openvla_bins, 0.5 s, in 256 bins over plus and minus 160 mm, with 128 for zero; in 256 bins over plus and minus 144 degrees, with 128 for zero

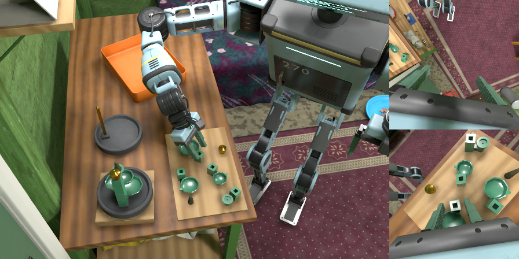R 15 68 1262, 41 72 56, -45 69 -56, 46. L 437 76 915, 0 63 77, 85 40 -33, 110. Base. Camera 1880, 0 -63 -77

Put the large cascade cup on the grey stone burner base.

128 140 143 128 128 128 107 128 128 128 128 128 128 255 128 128 128
